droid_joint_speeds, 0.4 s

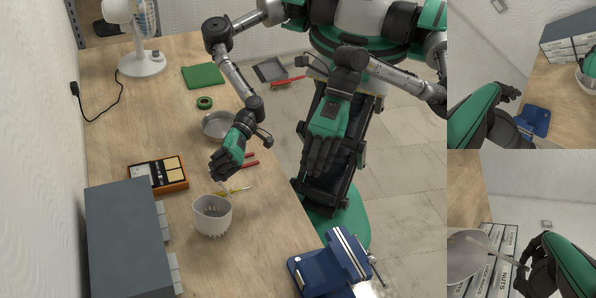R joints 79 39 -89 91 3 -55 29, 681 -176 206, 66 -55 -51, 72 65 24, 0, tips 17 36 107, 19 54 108, 7 45 62, -10 42 56, -22 42 51. L joints 85 21 -59 82 49 -94 48, 593 60 327, 0 0 -100, -100 0 0, 96, tips 15 12 123, 21 -106 124, 4 -106 125, -13 -107 122, -28 -104 102. Torso joints 350. Camera 1282 211 1011, -62 -35 -70, -48 88 -2

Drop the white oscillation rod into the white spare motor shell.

[0.17, 0.08, -0.21, -0.15, -0.03, 0.61, -0.43, 1.00, 0.000, 0.000, 0.000, 0.000, 0.000, 0.000, 0.000, 0.000, 0.000, 0.000, 0.000, 0.000, 0.000, 0.000, 0.000, 0.00, 0.00, 0.00, 0.00, 0.00, 0.00, 0.00, 0.00, 0.000, 0.000, 0.000, 0.000, 0.000, 0.000, 0.000, 0.000, 0.000, 0.000, 0.000, 0.000, 0.000, 0.000, 0.000, 0.002]
